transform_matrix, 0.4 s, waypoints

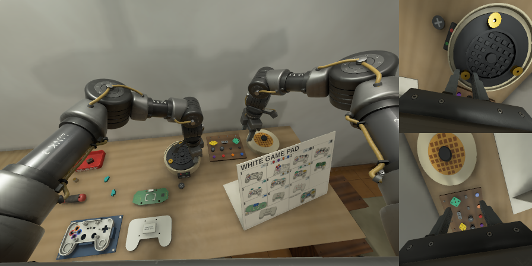R 636 -258 135, 0 0 -100, -99 -11 0, 64. L 542 4 77, 0 0 -100, 95 32 0, 28. Base. Camera 155 -28 700, 65 1 -76, -1 -100 -2
right matrix: 0.110 -0.994 -0.001 0.636 -0.994 -0.110 0.000 -0.258 -0.001 0.001 -1.000 0.135; gripper: 0.064
left matrix: -0.322 0.947 -0.001 0.542 0.947 0.322 0.003 0.004 0.003 0.000 -1.000 0.077; gripper: 0.028
base: 0.000 0.000 0.000

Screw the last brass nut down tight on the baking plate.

right matrix: 0.107 -0.994 0.002 0.636 -0.994 -0.107 0.007 -0.258 -0.007 -0.003 -1.000 0.134
left matrix: -0.956 0.294 -0.004 0.541 0.294 0.956 0.002 0.004 0.004 0.001 -1.000 0.077
base: 0.000 -0.001 0.000
